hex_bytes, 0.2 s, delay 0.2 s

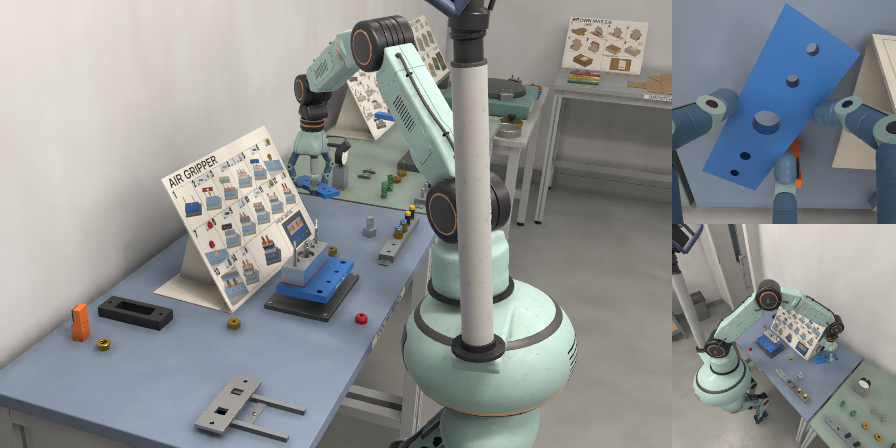R -44 670 1740, 0 100 0, -75 0 -66, 54, tips 0 -44 147, 26 16 145, -25 16 145. Base. Camera 768, 1 41 91, 100 -3 0

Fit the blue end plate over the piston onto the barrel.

93589C75A801811914BAD800800800800800800800800800800800800
